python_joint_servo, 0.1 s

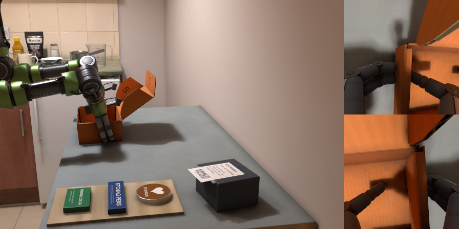R joints -12 -1 99 35 -80 92, 496 -80 13, 25 -4 -97, 6 -100 5, 58, tips 0 -38 136, 12 37 137, -12 37 137. L joints 1 -6 102 51 -82 84, 489 122 24, 28 -16 -94, 2 -98 18, 14, tips 0 16 127, 12 -15 129, -12 -15 128. Torso joints 658. Base. Camera 523 -1341 444, 15 95 -27, 99 -16 0
right.servo_j([-0.212, -0.025, 1.730, 0.613, -1.397, 1.612])
right.gripper.move(0.058)
right.move_thumb(0.000, -0.038, 0.136)
right.move_index(0.012, 0.037, 0.137)
right.move_middle(-0.012, 0.037, 0.137)
left.servo_j([0.025, -0.097, 1.775, 0.883, -1.426, 1.466])
left.gripper.move(0.014)
left.move_thumb(0.000, 0.016, 0.127)
left.move_index(0.012, -0.015, 0.129)
left.move_middle(-0.012, -0.015, 0.128)
torso.move(0.658)
base.move(0.000, 0.000, 0.000)

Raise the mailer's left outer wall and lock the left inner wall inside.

right.servo_j([-0.229, -0.021, 1.703, 0.579, -1.376, 1.620])
right.gripper.move(0.068)
right.move_thumb(0.000, -0.048, 0.139)
left.servo_j([0.029, -0.095, 1.772, 0.886, -1.429, 1.464])
left.gripper.move(0.000)
left.move_thumb(0.000, 0.009, 0.124)
left.move_index(0.012, -0.011, 0.128)
left.move_middle(-0.012, -0.012, 0.128)
torso.move(0.657)
